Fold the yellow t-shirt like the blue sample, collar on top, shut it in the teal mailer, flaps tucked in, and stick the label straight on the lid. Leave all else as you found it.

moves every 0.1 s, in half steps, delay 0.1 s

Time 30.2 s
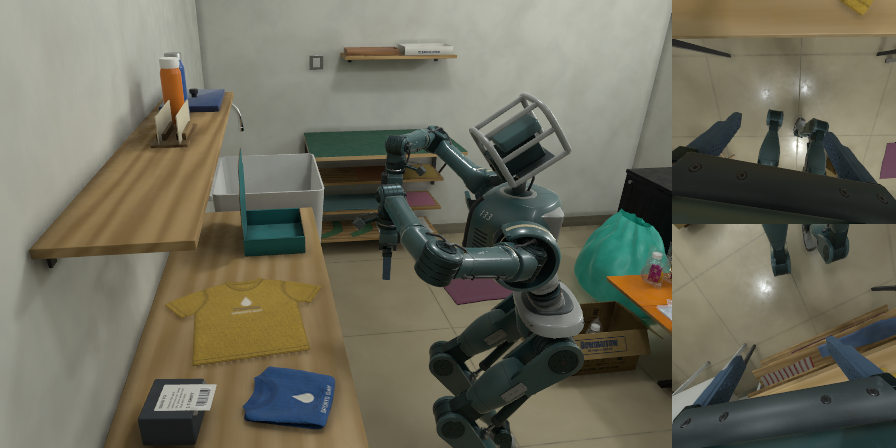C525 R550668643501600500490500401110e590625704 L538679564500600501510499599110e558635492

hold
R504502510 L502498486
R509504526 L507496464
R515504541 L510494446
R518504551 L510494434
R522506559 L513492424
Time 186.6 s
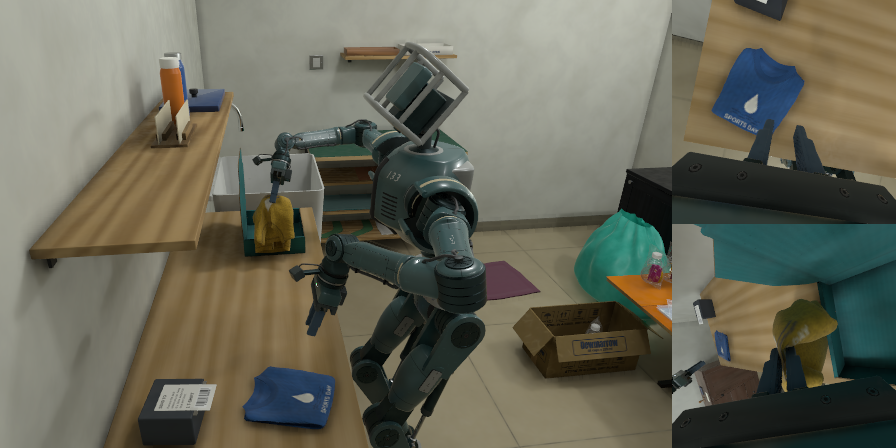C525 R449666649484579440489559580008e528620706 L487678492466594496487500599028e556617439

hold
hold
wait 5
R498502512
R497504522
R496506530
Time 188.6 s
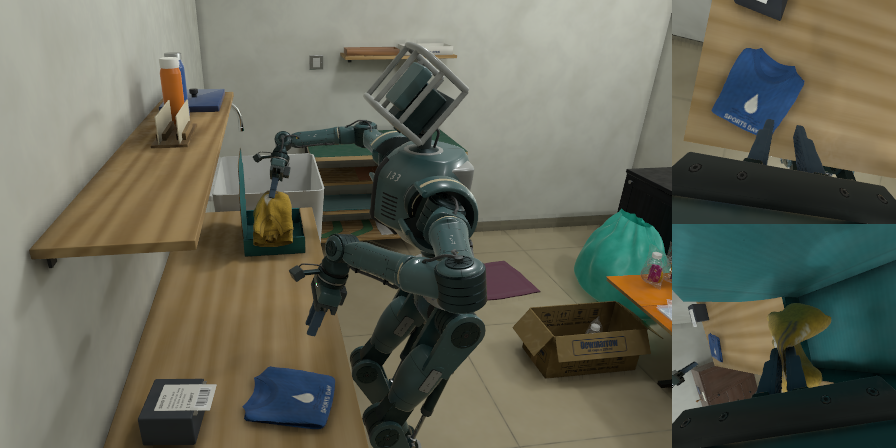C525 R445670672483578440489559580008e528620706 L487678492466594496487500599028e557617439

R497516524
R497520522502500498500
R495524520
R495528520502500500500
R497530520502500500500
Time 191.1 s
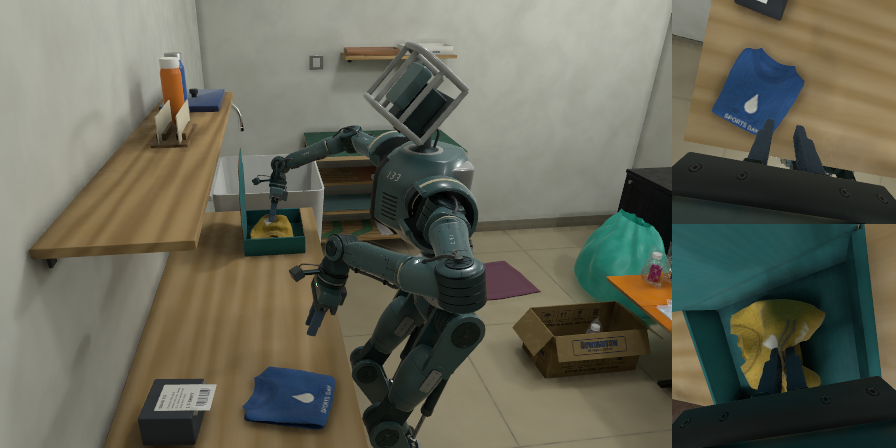C525 R441703694484591462488537592008e517624702 L487678492466594496487500599028e556617439

R497520506512500502500
R497518506512500502500
R499514506510500501500
R499512504508500501500
R500508502
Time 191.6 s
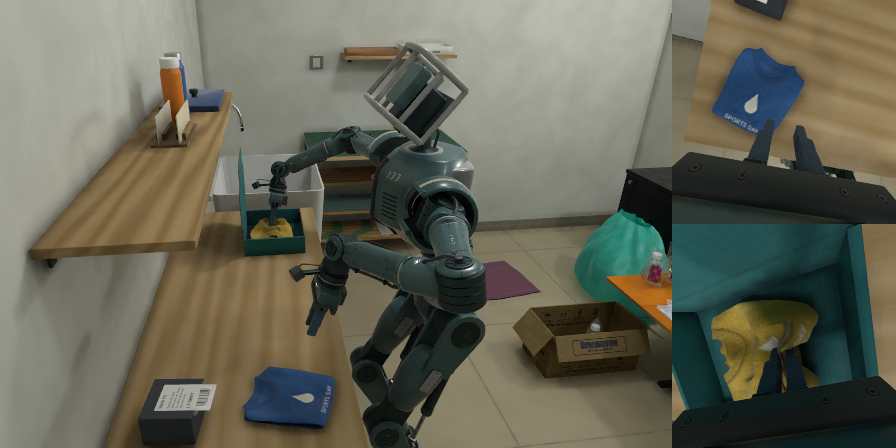C525 R440708696483594472487526596007e517625702 L487678492466594496487500599028e556616439

R500504502
hold
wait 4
R502502500
hold
hold
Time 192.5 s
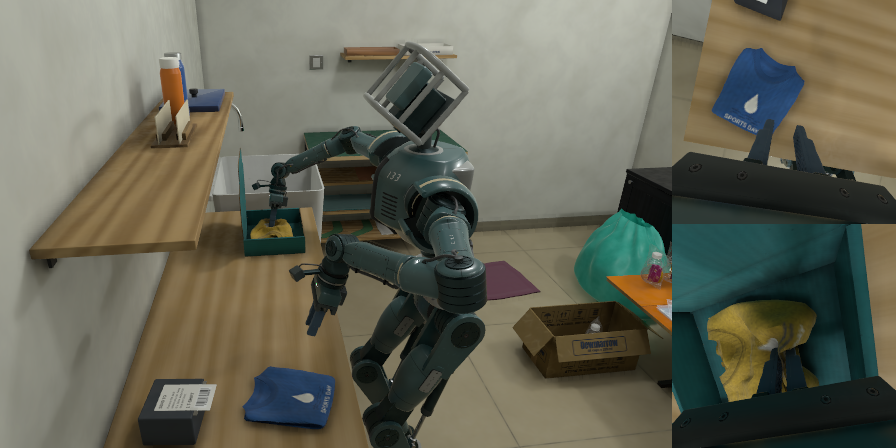C525 R441709696483595473487525596007e517625702 L487678492466594496487500599028e556616439

hold
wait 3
R500502502504500501500
R499504504506500501500
R499504506506500501500
R499506506508500501500
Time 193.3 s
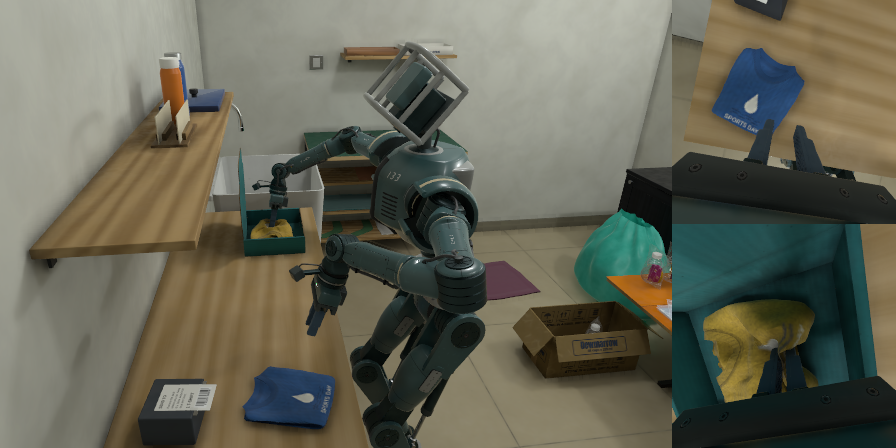C525 R441710697482595476487522597007e517625702 L487678491466594496487500599028e556616439

R499508506508500501500
R499508508510500501500
R499506508510500501500
R499506508508502501500
R499506506506502501500
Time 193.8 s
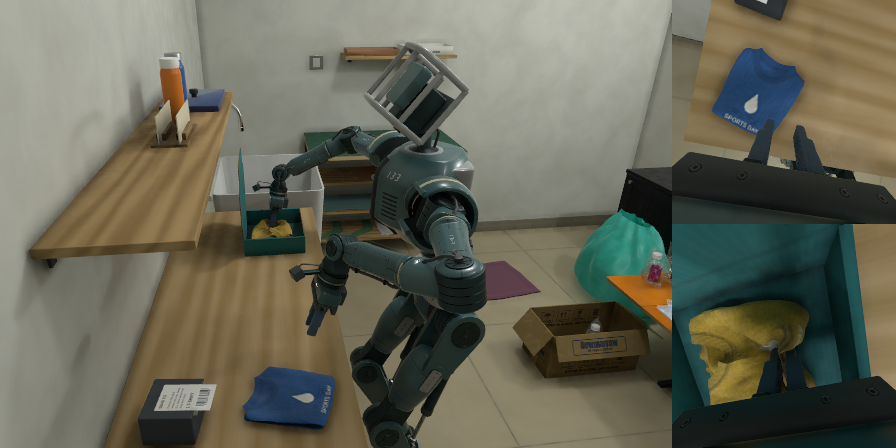C525 R440711699481597484487514598007e517625702 L487678491466594496487500599028e556616439

R499506504506500501500
R499504504
hold
hold
hold
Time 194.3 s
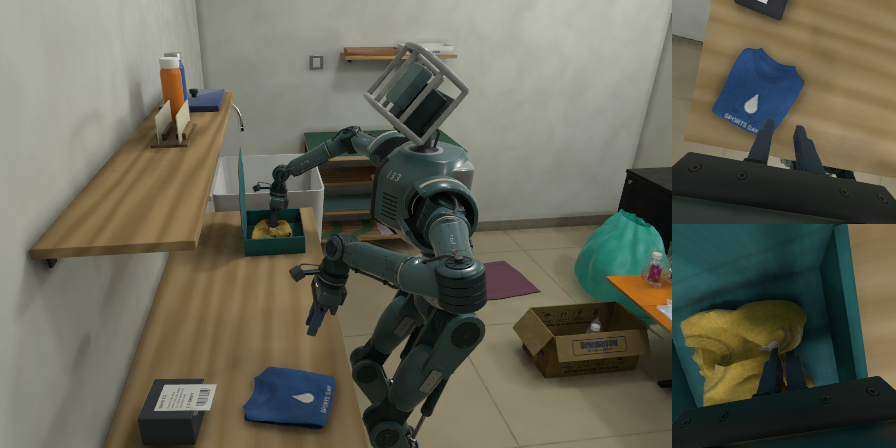C525 R440712700481597486487511599007e517625702 L487678491466594496487500599028e556616439

R499502504502500500540
R499502506502500500540
R499502510502500500540
R499500510502500500533
R499500510502500500500
R499500510502500500500
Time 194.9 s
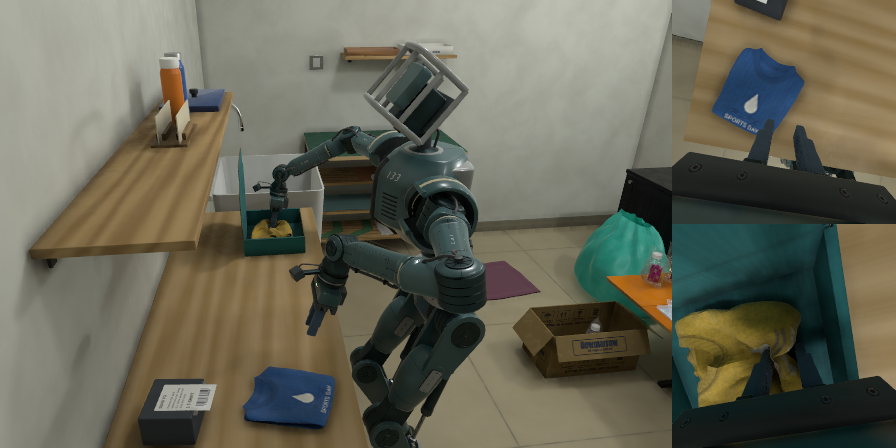C525 R440712702481597488487510599035e517625702 L487678492466594496487500599028e556617439

R499500510502500500500
R497500508504500501500
R499500508
R499498506
R499494504
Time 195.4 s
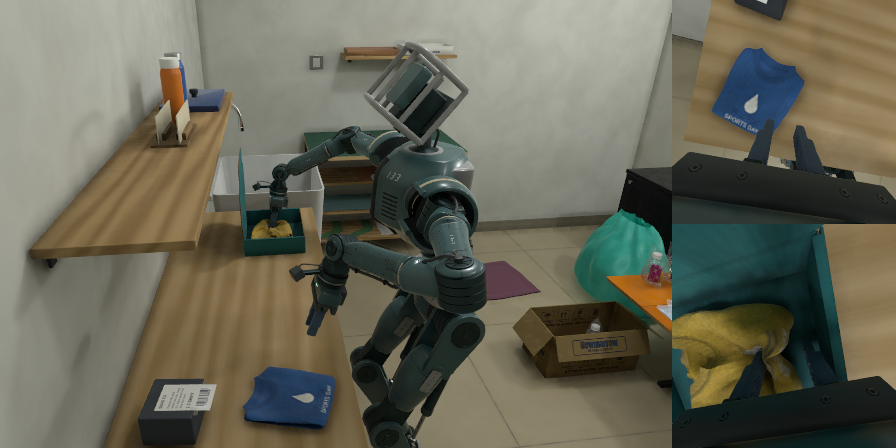C525 R440712704480598490487507599050e517625702 L487678491466594496487500599028e556616439

R500488502
R502482500
R502474500
R502468502
R502466500
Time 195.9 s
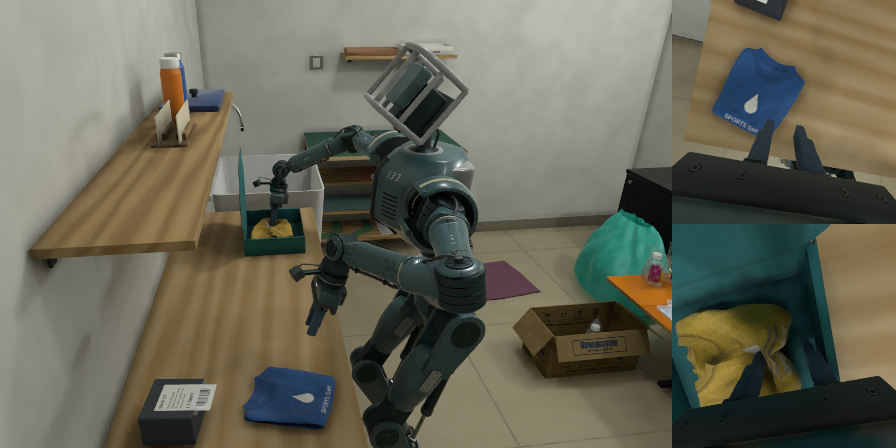C525 R440708704480598490487507599050e519624703 L487678492466594496487500599028e556617439

R502464500
R502464500
R504464501
R504468499
R506468497
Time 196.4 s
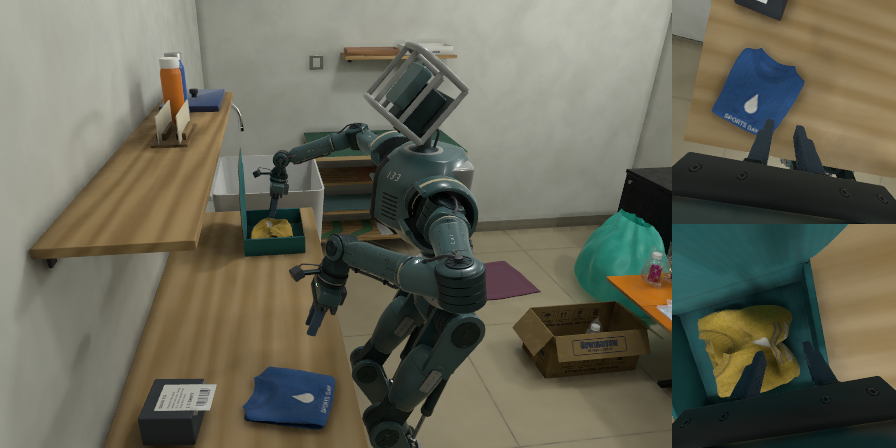C525 R441698705480598490487507599050e522622704 L487678492466594496487500599028e556616439

R508470497
R511470493500500498500
R514468490
R518470486500500498500
R520470487501500496500
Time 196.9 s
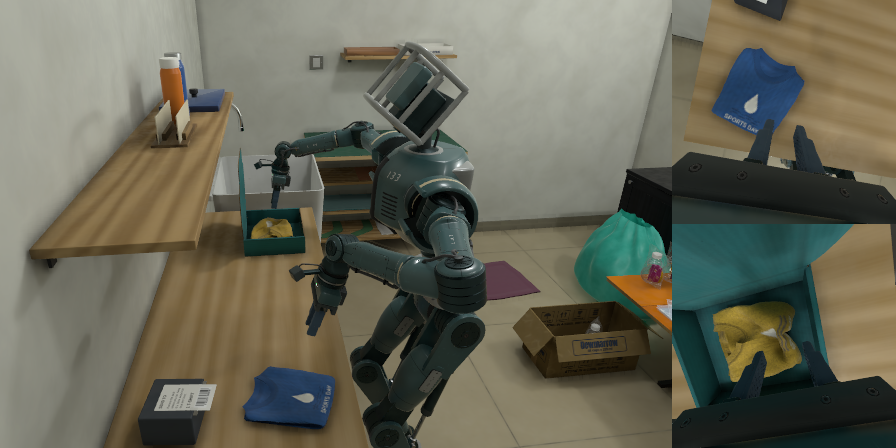C525 R443690703481598491487507599050e527621705 L487678492466594496487500599028e556616439

R518472486
R516474486
R514478488498500498500
R512482490e508506501
R507490495500500498500e504506501
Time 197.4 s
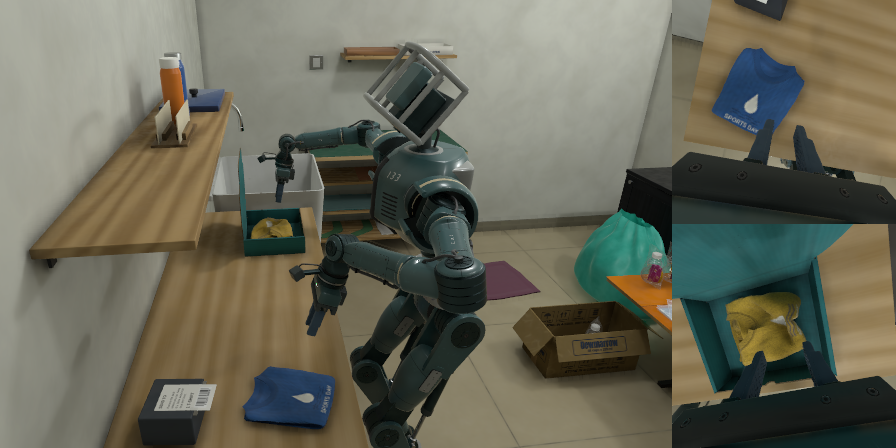C525 R448682699483598491487507599050e531620706 L487678492466594496487500599028e556616439

Re500504500
hold
hold
hold
R500500498
B499499500
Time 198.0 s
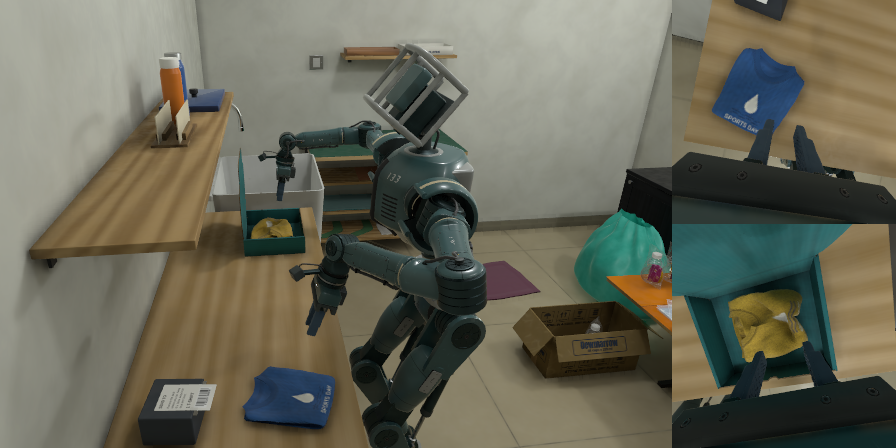C525 R449681699484598491487507599050e532621706 L487678492466594496487500599028e557617439

R501500496
R501500496 B500498500
R501500496 B500497500
R499502494 B500497500
R501502492 B500497500
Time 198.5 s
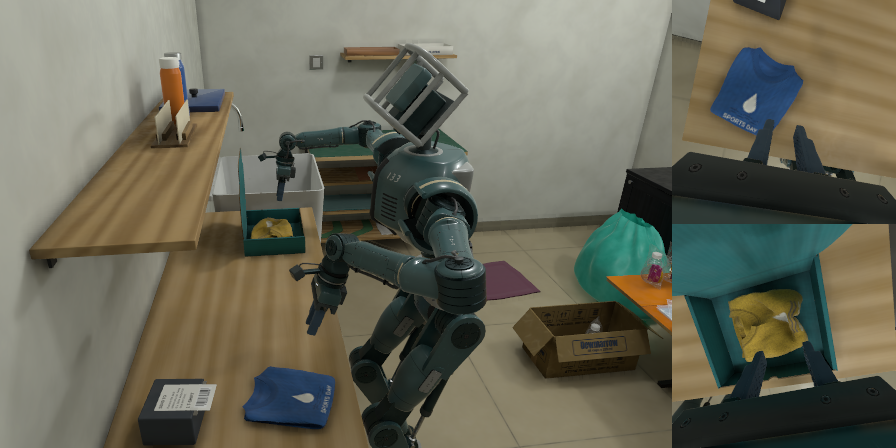C525 R449681699484598491487507599050e532621707 L487679493466594496487500599028e557617440

R501500490 B500496500
R501500492 B500495500
R501500492 B500494500
R502500488 B500494500
R502500486 B499494500
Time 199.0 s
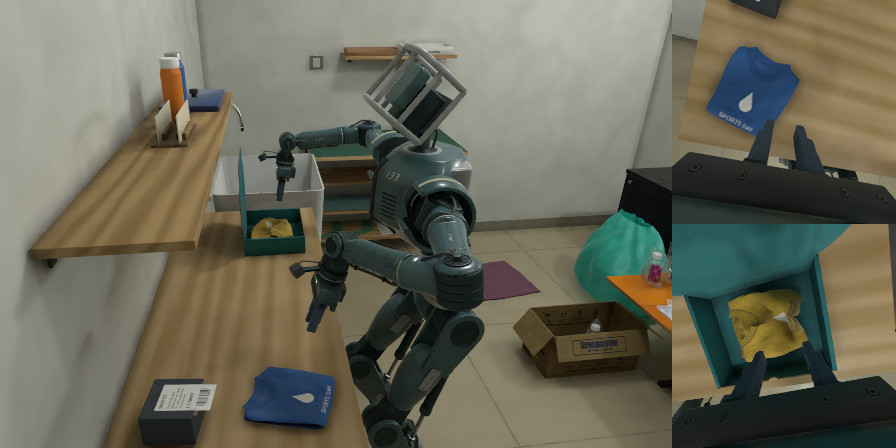C525 R449681699484598491487507599050e532621710 L486678495466594496487500599028e556617443

R500500486 B499494500
R502500486 B500493500
R502500484 B500492500
R500500484 B500491500
R501500482 B499491500
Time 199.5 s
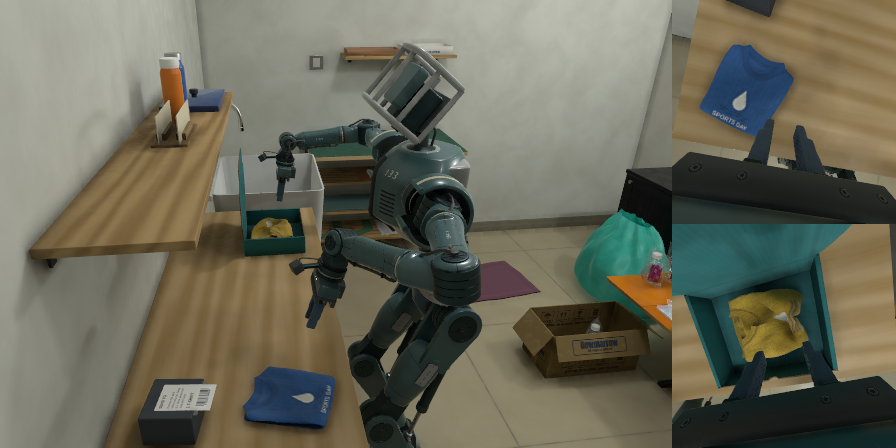C525 R449681699484598491487507599050e532621713 L486679499466594496487500599028e556617446

R501500480 B499491500
R503500480 B499490500
R503500480 B500490500
R501500480 B500490500
R501500478 B500489500
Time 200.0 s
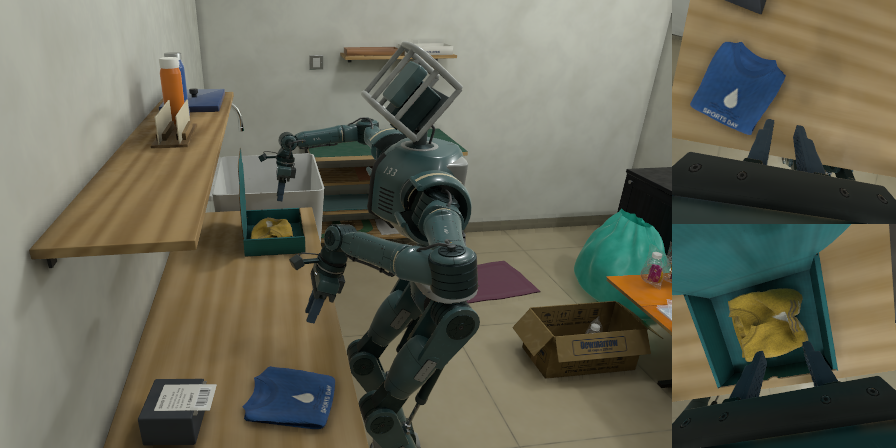C525 R449681699484598491487507599050e531621719 L486678504466594496487500599028e556617452

R503500476 B499488500
R503500476 B499488500
R502500474 B499488500
R502500474 B499487500
R502500474 B499487500
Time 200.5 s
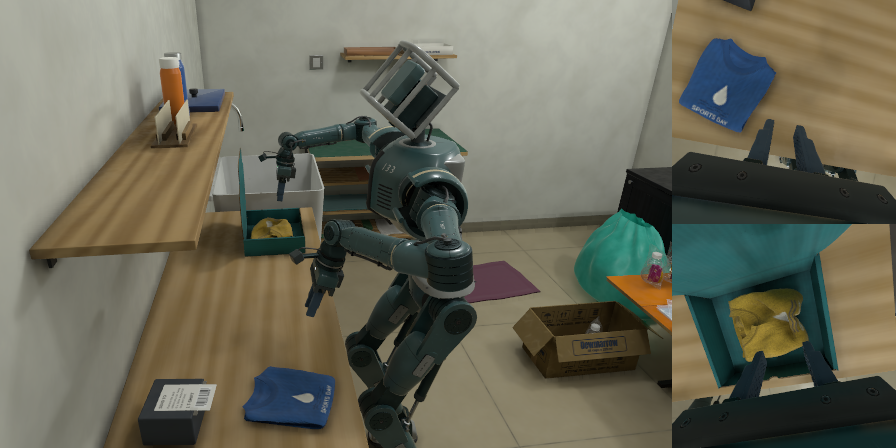C525 R449681698484598491487507599050e529621725 L485678511466594496487500599028e555617458

R504500474 B500486500
R504500472 B500486500
R502500470 B499486500
R502500470 B499486500
R504500472 B499485500
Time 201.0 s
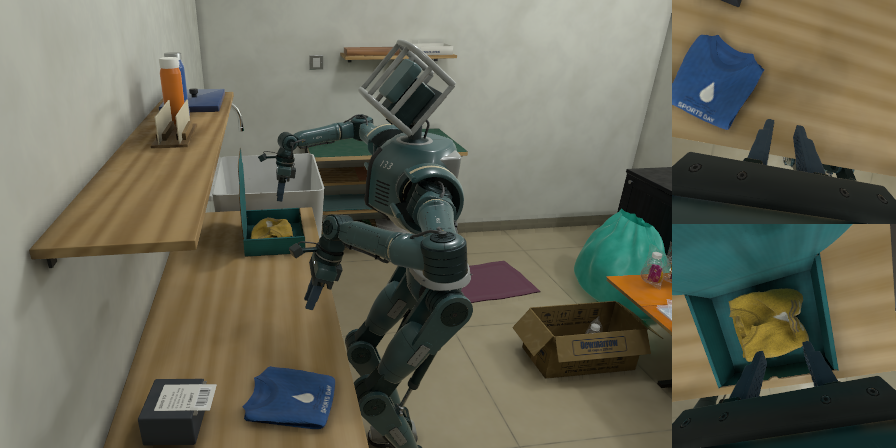C525 R449681698484598491487507599050e527621732 L484678518466594496487500599028e554617465

R502500470 B499485500
R502500468 B499485500
R502500468 B500484500
R502500468 B500484500
R502500468 B499484500
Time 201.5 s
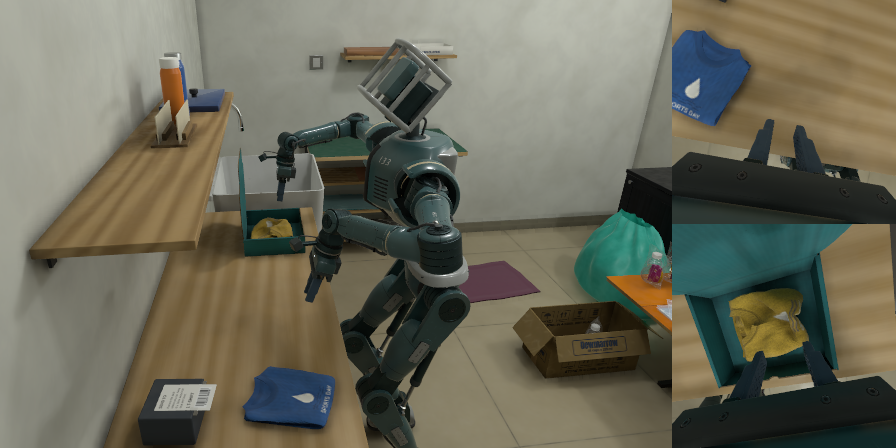C525 R449681698483598491487507599050e523621740 L484678527466594496487500599028e554617474

R504500468 B499484500
R505500466 B499483501
R503500466 B499483501
R503500466 B499483500
R505500466 B499483499
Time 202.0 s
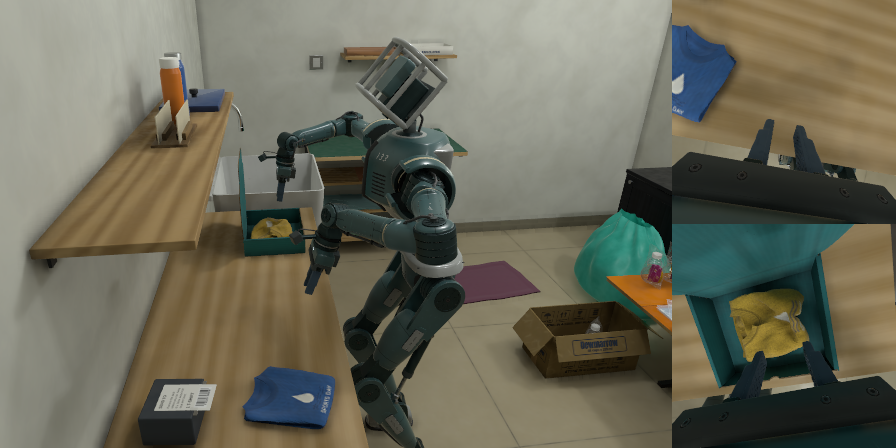C525 R449681698483598491487507599050e517621747 L483678536466594496487500599028e553617483

R503500466 B499483500
R503500466 B499483500
R503500466e479496493 B499483500
R503500466e479494493 B499483500
R503500464e477496493 B499482500
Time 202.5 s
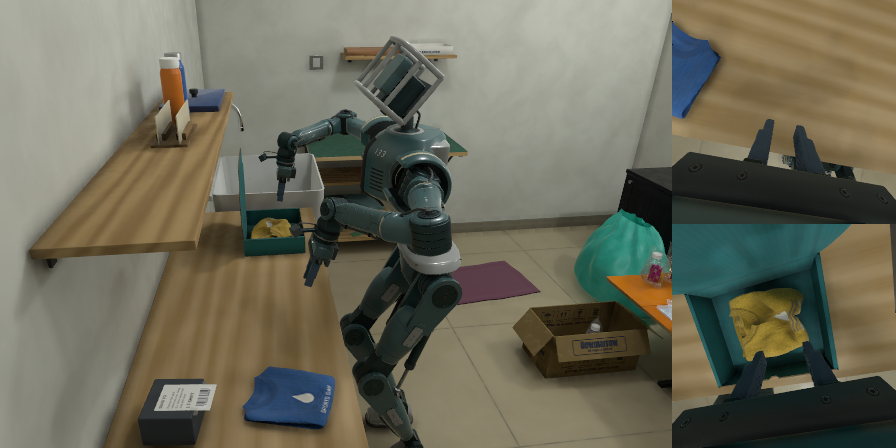C525 R449681698483598491487507599050e512621755 L482678545466594496487500599028e552617492

R505500464e477500491 B499482500
R503500466e477500491 B499483500
R503500466e475498488 B499483500
R503500464e476498486 B499482500
R505500464e476500486 B500482500
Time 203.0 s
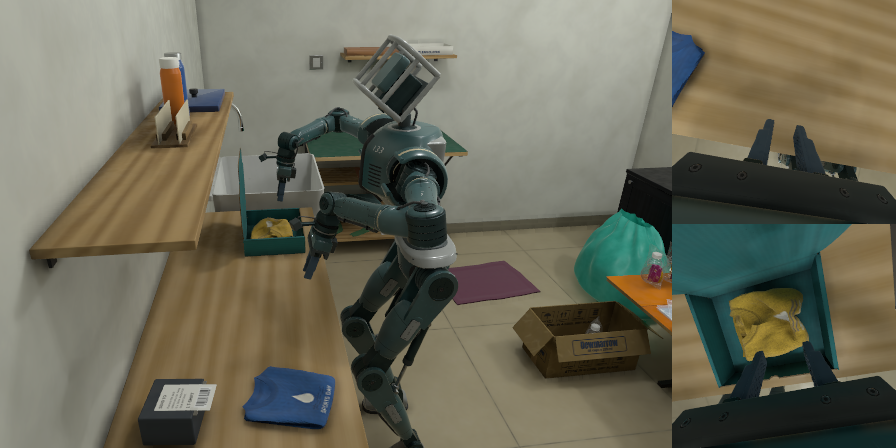C525 R449681698483598491487507599050e504621761 L481678555466594496487500599028e551617502

R505500466e478500487 B500483500
R503500464e476498484 B499483500
R503500464 B499483500
R503500466 B499483500
R503500466 B499483500
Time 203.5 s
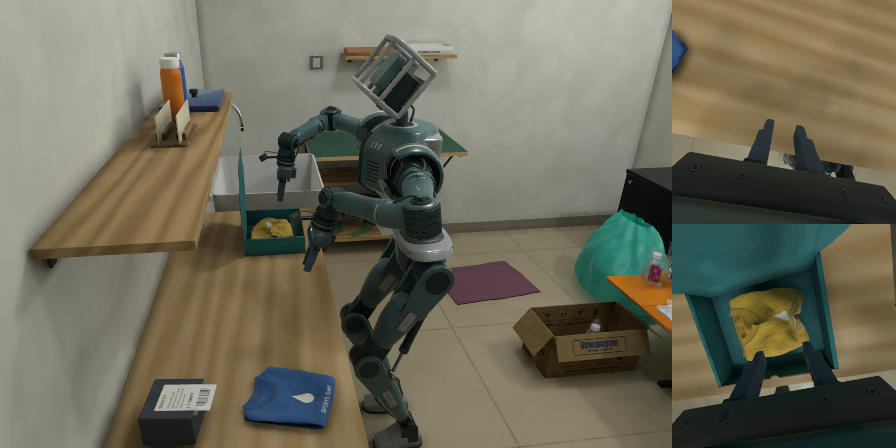C525 R449681698483598491487507599050e496620767 L480678565466594496487500599028e550617511

R503500466 B499483501
R505500466 B499483501
R503500468 B499483500
R503500468 B499484499
R503500468 B499484500
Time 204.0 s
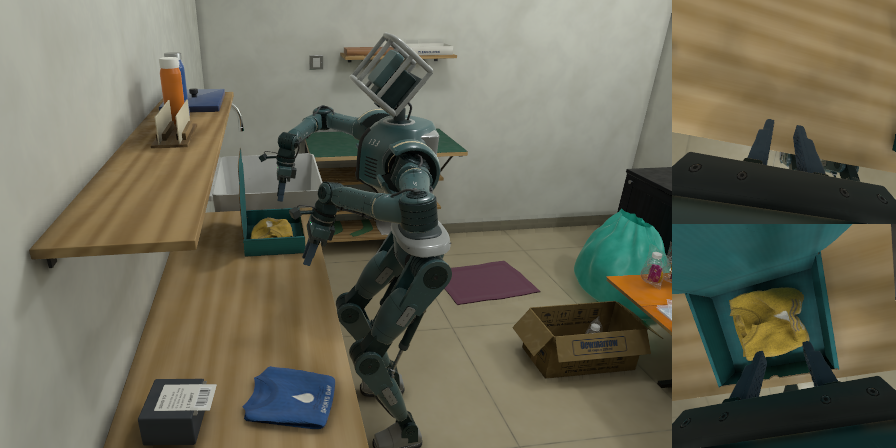C525 R449681698483598491487507599050e488621771 L480678574466594496487500599028e550617521

R504500468 B499484500
R504500468 B499484500
R503500468 B500485500
R502500470e479496479 B500485500
R502500470e481492477 B499485500
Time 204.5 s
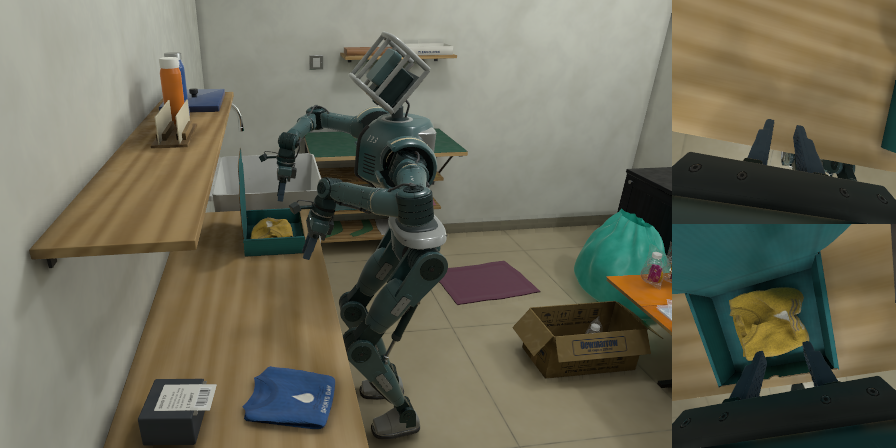C525 R449681698483598491487507599050e481621773 L479678582466594496487500599028e549617529

R504500470 B499485500
R504500472 B499486500
R502500472 B499486500
R502500472 B499487500
R504500474 B500487500
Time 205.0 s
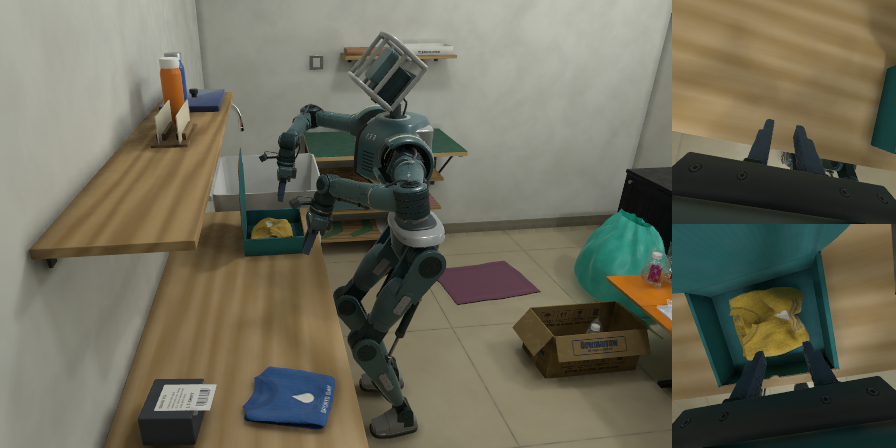C525 R449681698483598491487507599050e475620775 L478678590466594496487500599028e548617537

R503500476 B500487500
R501500476 B499487500
R501500476 B499488500
R503500476 B499489500
R501500478 B500489500
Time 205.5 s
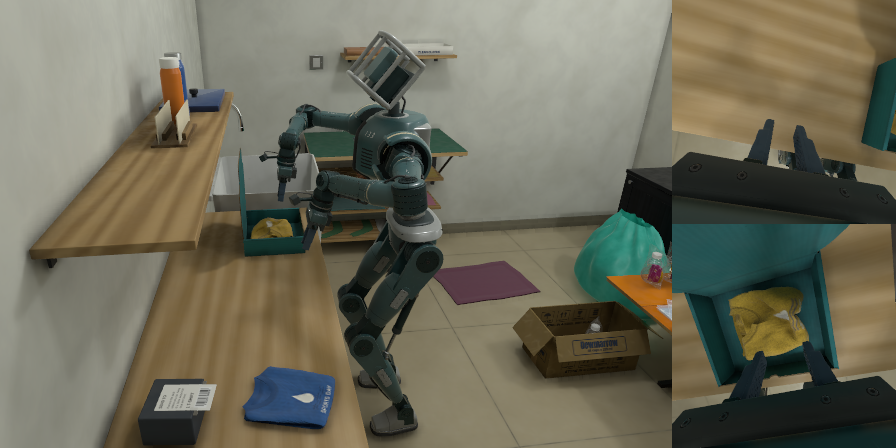C525 R449681698483598491487507599050e471620776 L477678597466594496487500599028e547617545

R501500478 B500489500
R503500480 B499490501
R503500480 B499490501
R503498480 B500490500
R501500482 B500491499
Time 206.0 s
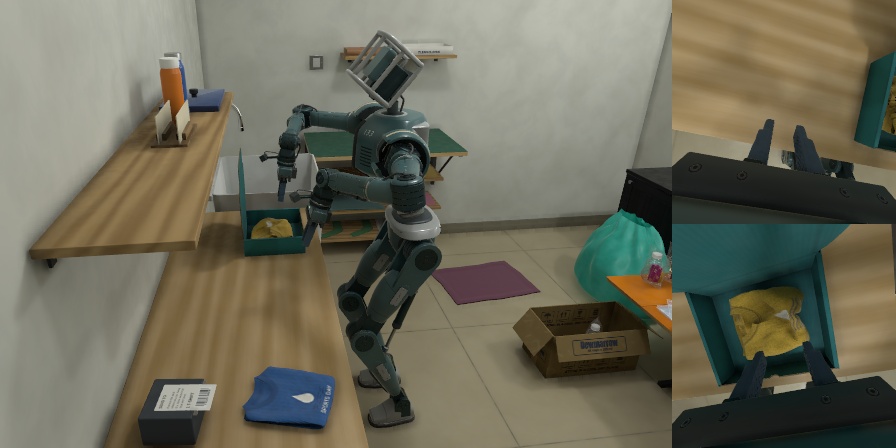C525 R449681698483598491487507599050e467621777 L477678603466594496487500599028e547617550

R500502484 B499492500
R502500484 B499492500
R502498484 B500493500
R500500488 B500493500
R502500488500498498500 B500494500
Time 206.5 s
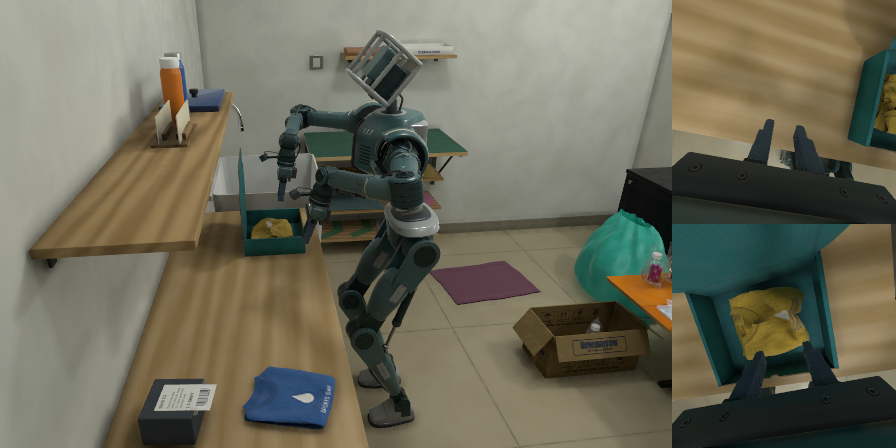C525 R449681698483598491487507599050e465621777 L476678607466594496487500599028e547617555

R502500488 B500494500
R501500490 B499495500
R501502490 B499495500
R501500490 B500496500
R501500492 B500496500
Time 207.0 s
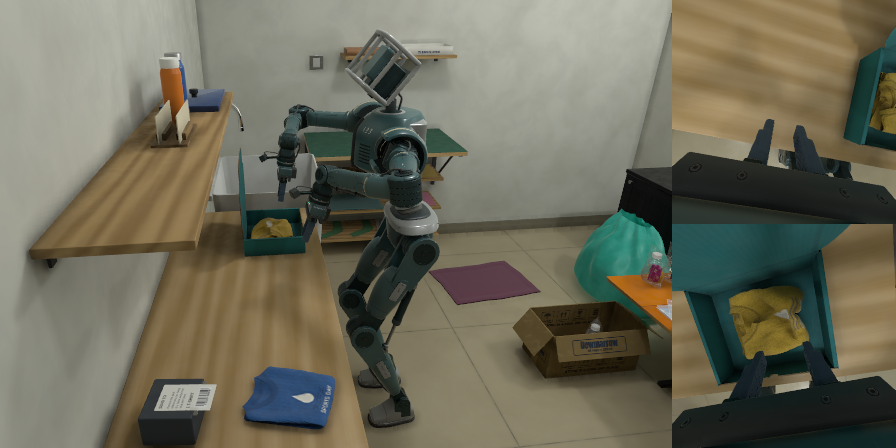C525 R449681698484598491486507599050e463621777 L476678610466594496487500599028e546617558

Re499490494 B500497500
R501500496 B500497500
hold
R501500496 B500499500
hold
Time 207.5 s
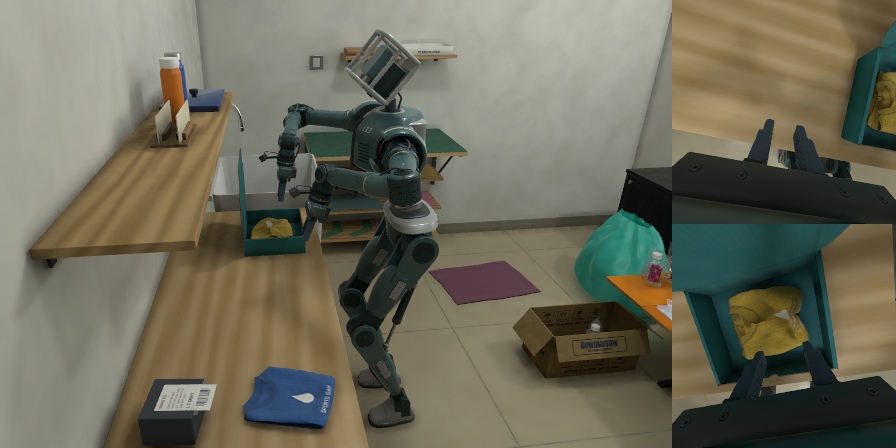C525 R449681698484598491486507599050e462620777 L476678612466594496487500599028e546617560

hold
hold
R499502496500494500516
R499502494502486500500
R499504492502480498500
R499504490502478498500
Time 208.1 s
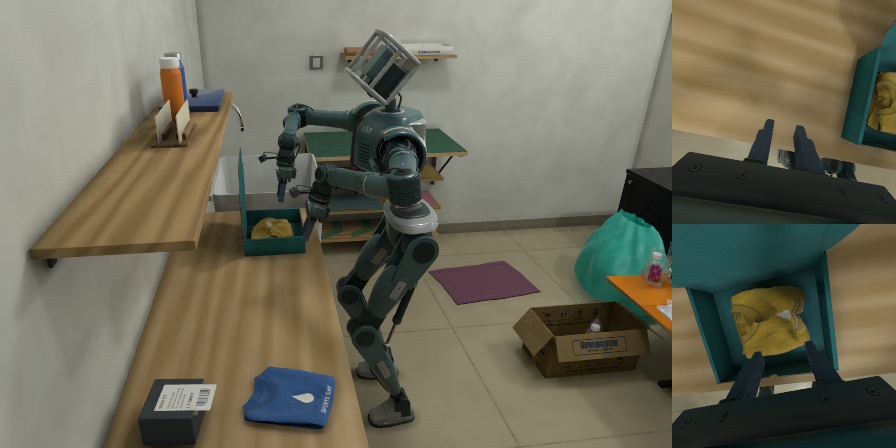C525 R449681697484598491481506598060e462620776 L476678612466594496487500599028e546617560

R498504488504478501500
R498504488504476501500
R498504488504472499500
R498504488504470499500
R498504486504470499500
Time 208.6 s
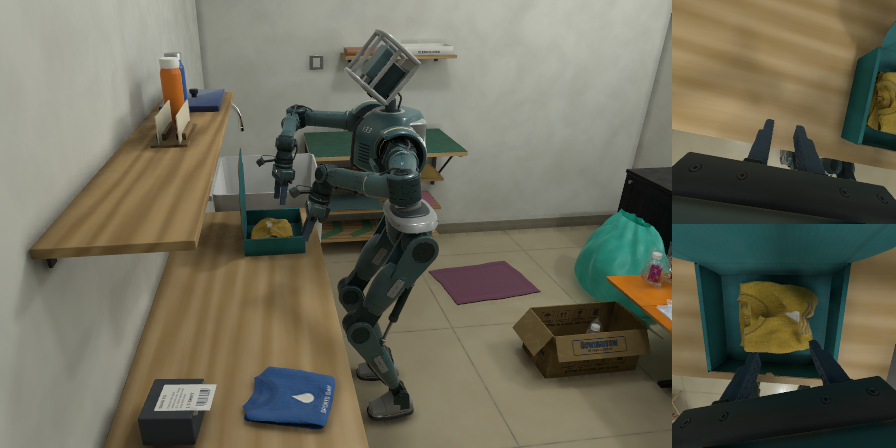C525 R448682694487599491462504592066e461620773 L476678612466594496487500599028e546617560

R498504484504468499500
R498504484504466499500
R498506484504466501500
R498506486504466501500
R498506486504466499500
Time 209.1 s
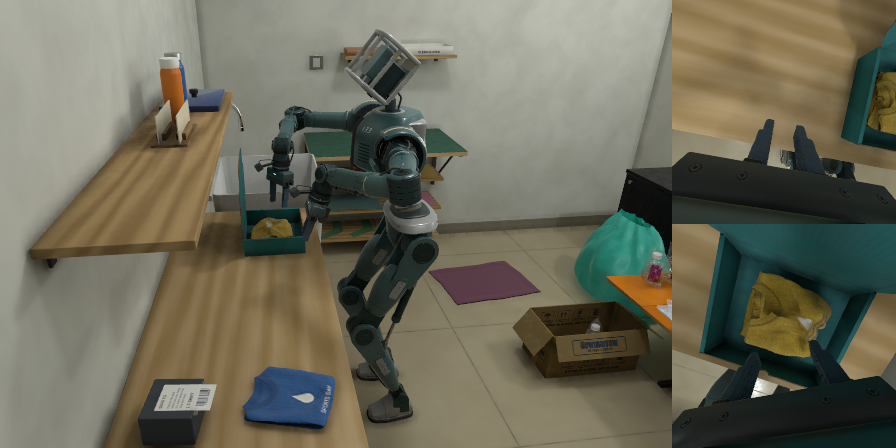C525 R448683690492599492433501574066e460621768 L476678612466594496487500599028e546617560

R498504484504466499500
R496504483504464499500
R496506483504464499500
R496506483504466499500
R496506483504468499500
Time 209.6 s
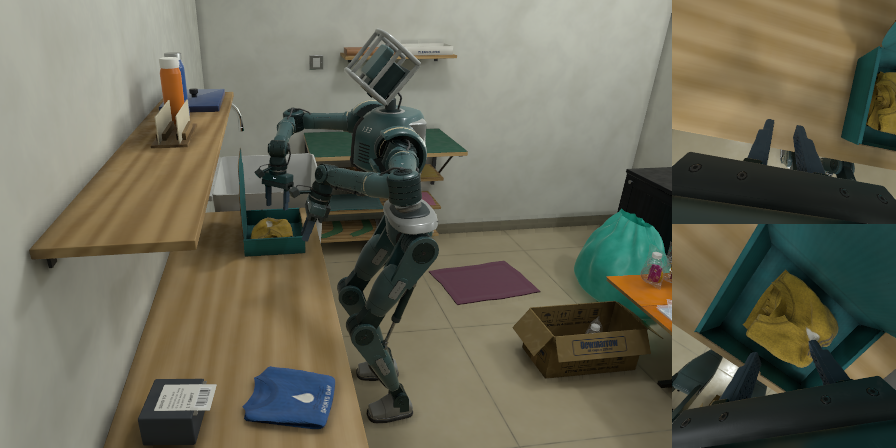C525 R447685686495600493414499551066e458622763 L476678612466594496487500599028e546617560

R498506484504468501500
R498508486504468501500
R496508485504470499500
R496506485502472498500
R498506488502472500500
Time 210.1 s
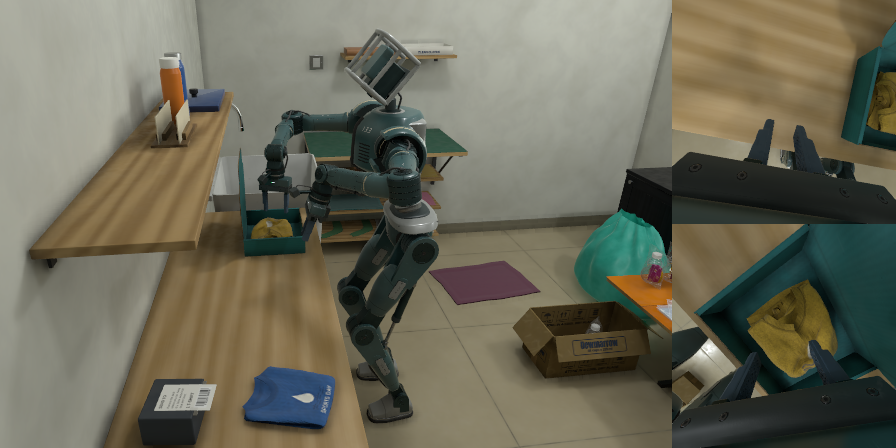C525 R446687681498600497402499519066e458623756 L476678612466594496487500599028e546617560

R498508488502474500500
R498510488504478499500
R495510489504480499500
R497508492502482500500
R497508492500486500500
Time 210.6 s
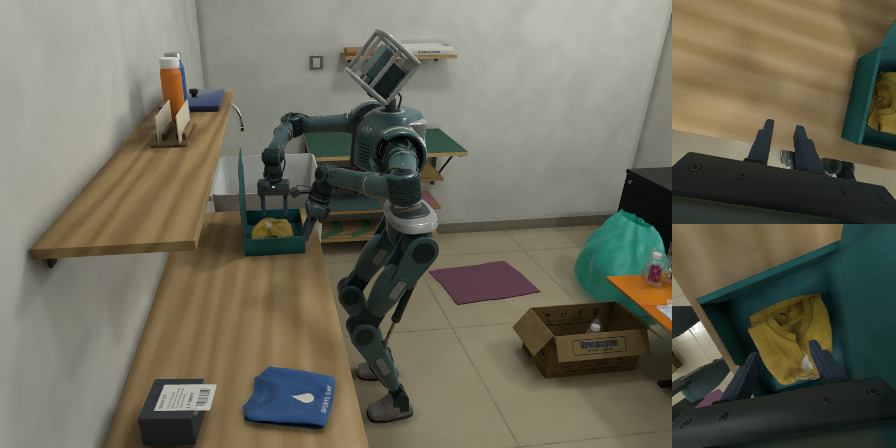C525 R445689678500600499400500496066e458624751 L476678612466594496487500599028e546617560

R497510492500490500500
R497510493502492500500
R499510496
R499514496500498500500
R496518497
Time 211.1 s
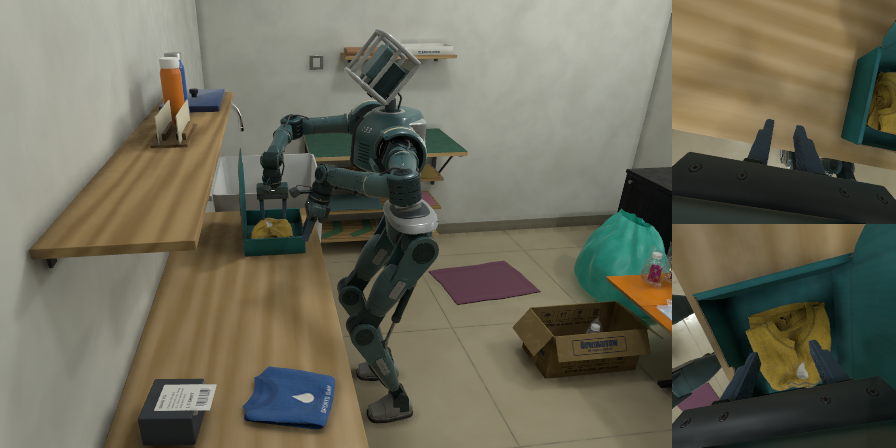C525 R445692676500600500401500487066e458625748 L476678612466594496487500599028e546617560

R496522497
R498526498
R498528498
R496532497
R496534497
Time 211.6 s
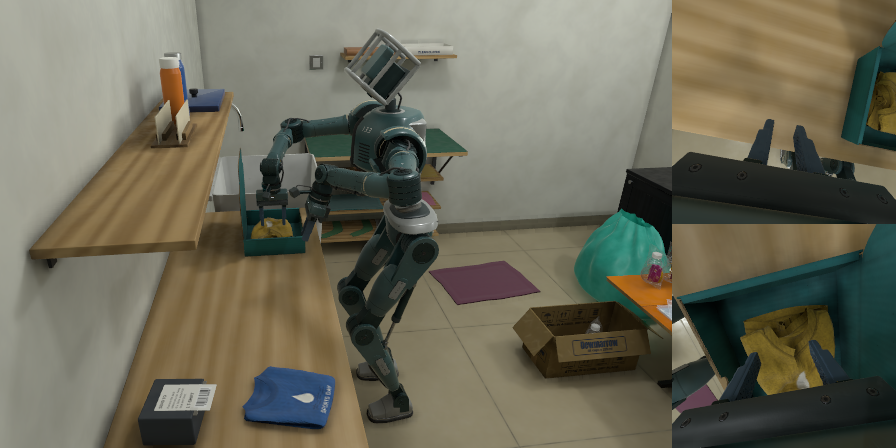C525 R444698675500600500401500486066e458628747 L476678612466594496487500599028e546617560

R498536498
R498534498
R498534498
R496532497
R498530500
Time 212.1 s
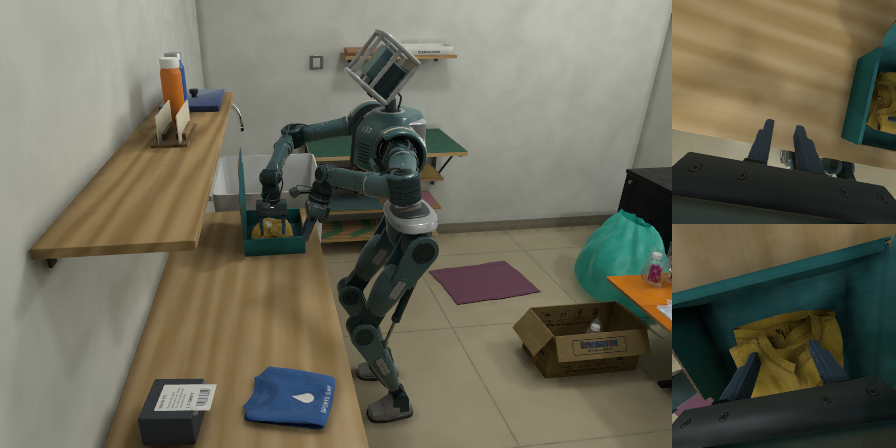C525 R443708675500600500401500486066e459634745 L476678612466594496487500599028e546617560

R498524500
R498520498
R500512498
hold
hold
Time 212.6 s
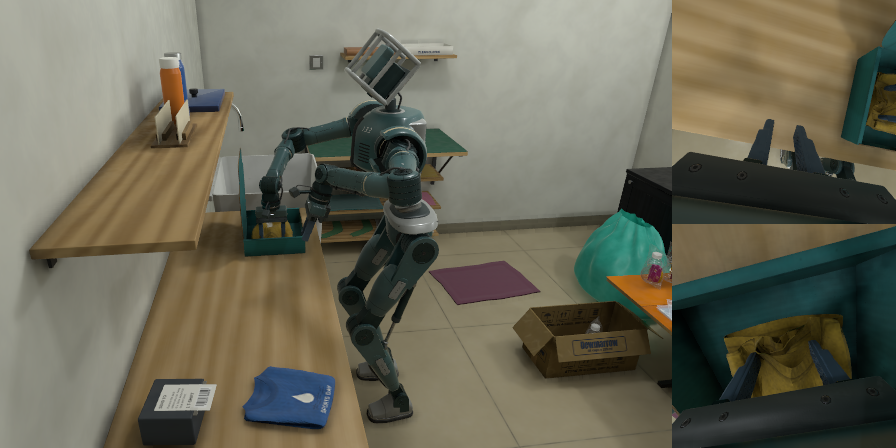C525 R443713674500600500401500486066e459637744 L476678612466594496487500599028e546617560

R500504500500500500505
hold
hold
hold
R500502500500500500506
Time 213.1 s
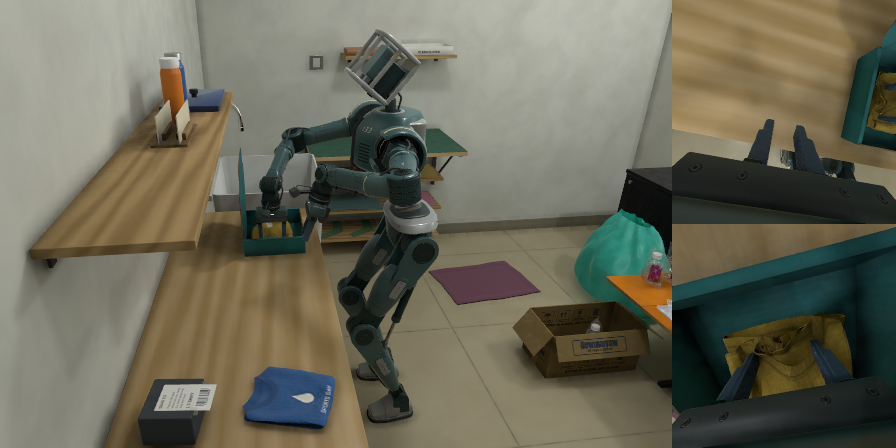C525 R443713674500600500401500486070e459637743 L476678612466594496487500599028e546617560

hold
R500504500500500500506
R502504498
R502504500500500500506
R502504500
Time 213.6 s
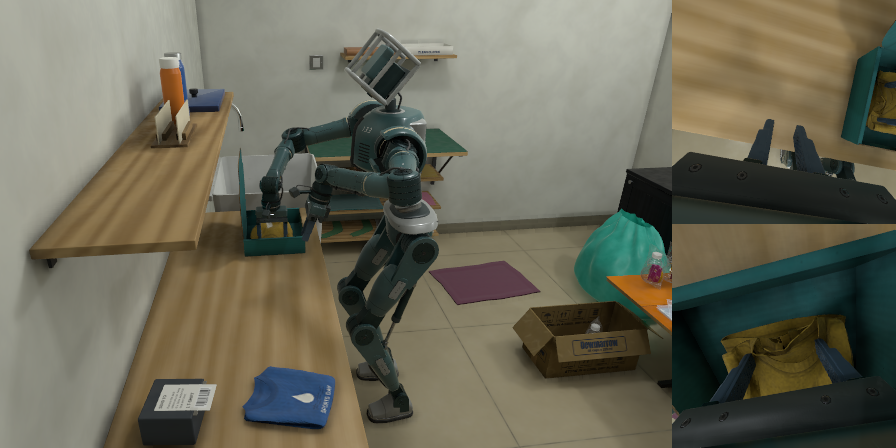C525 R443713674500600500401500486085e460637743 L476678612466594496487500599028e546617560

R502504500500500500506
hold
R502504500500500498506
hold
hold
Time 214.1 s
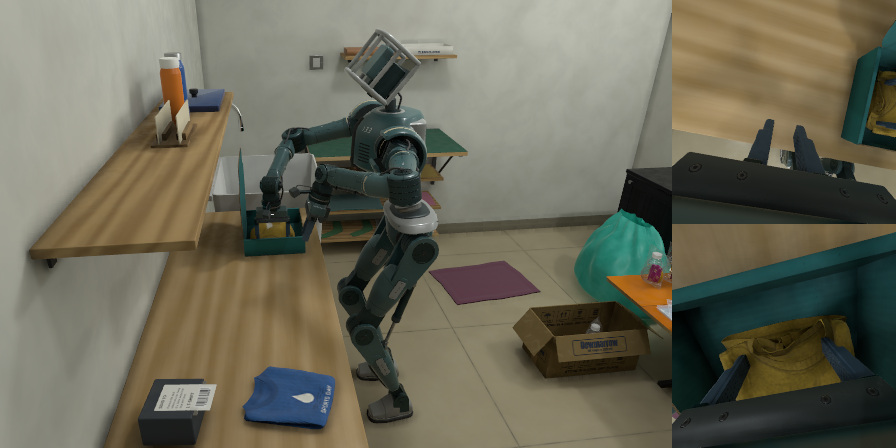C525 R443713674500600500401500486097e460637743 L476678612466594496487500599028e546617560

R500504500
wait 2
R500492500
R502482502e496482501
R499472504
R499466504
R500464502
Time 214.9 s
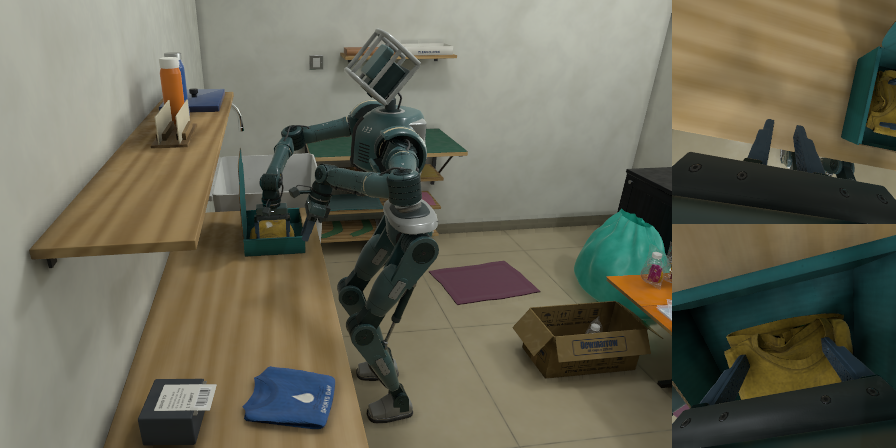C525 R444710674500600500401500486098e459634744 L476678612466594496487500599028e546617560

R500466502
R499472504
R499480508500500500464
R498486514
R497490522
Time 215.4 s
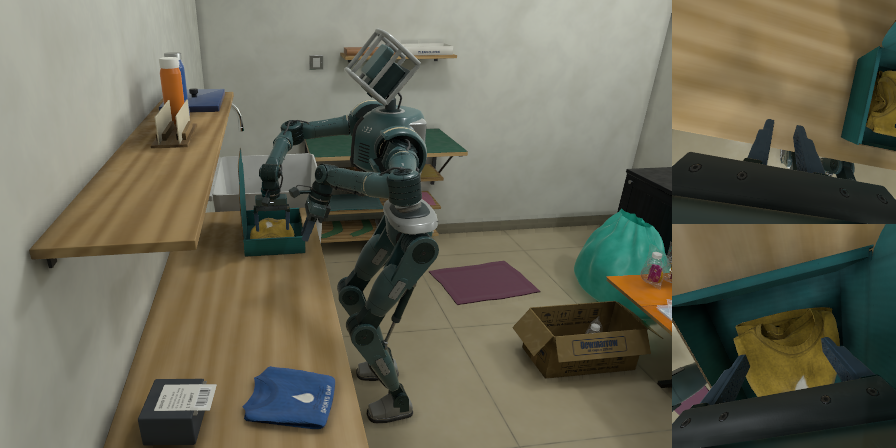C525 R443702675500600500401500486098e458629746 L476678612466594496487500599028e546617560

R495492532
R494494544
R493496550
R495496552
R493496551
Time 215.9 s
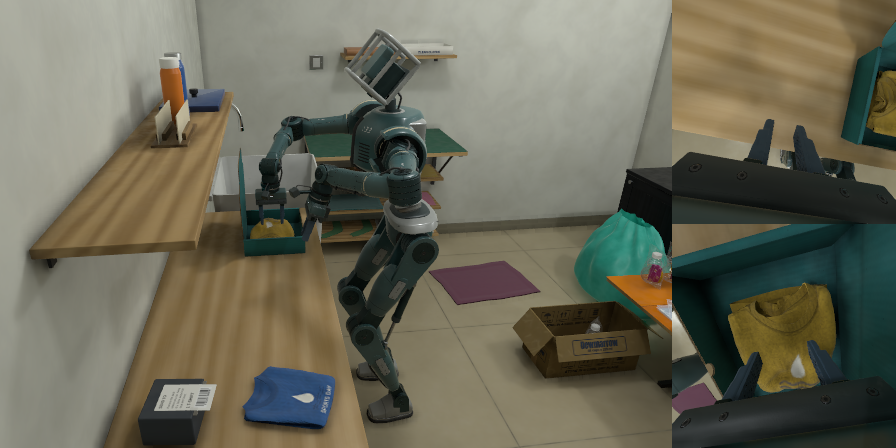C525 R442700685500600500401500486062e458628756 L476678612466594496487500599028e546617560

R493498548
R495498536
R497498524
R498502514
R499506508
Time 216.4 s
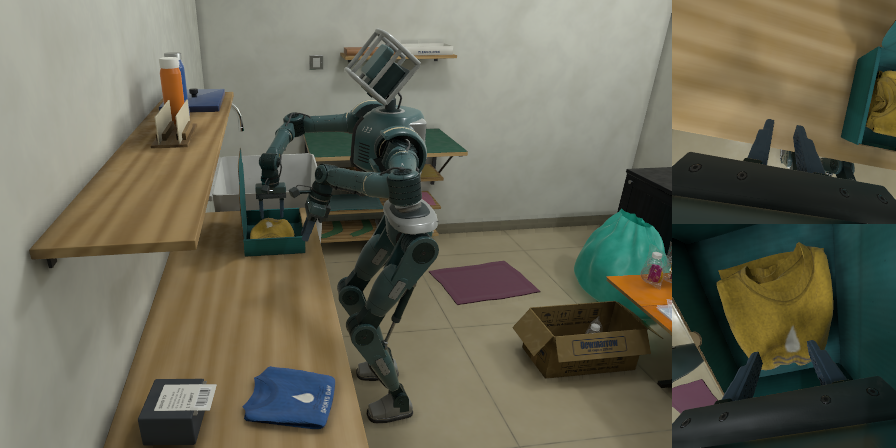C525 R441699696500600500401500486062e459626766 L476678612466594496487500599028e546617560

R499512504
R499516504
R499520504
R500522502
R500524502
